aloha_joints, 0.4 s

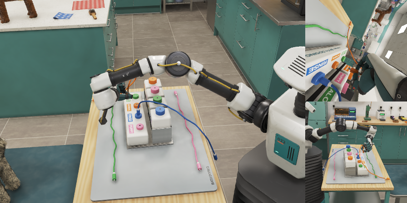R joints -30 133 54 -98 109 -145, 322 -641 1015, -93 4 -38, -2 -100 -5, 2, tips 19 35 106, 19 57 108, 7 45 62, -10 43 56, -22 42 51. Torso joints 186. Base. Camera 928 319 1741, -50 -66 -57, -78 62 -3
[-0.527, 2.320, 0.943, -1.704, 1.909, -2.537, 0.02, 0.019, 0.035, 0.106, 0.019, 0.057, 0.108, 0.007, 0.045, 0.062, -0.010, 0.043, 0.056, -0.022, 0.042, 0.051, 0.186, 0.000, 0.000, 0.000]

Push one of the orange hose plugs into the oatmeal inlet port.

[-0.541, 2.204, 1.073, -1.836, 1.978, -2.432, 0.00, 0.020, 0.045, 0.101, 0.021, 0.045, 0.101, 0.007, 0.045, 0.061, -0.010, 0.044, 0.055, -0.022, 0.042, 0.050, 0.186, 0.000, 0.000, 0.000]
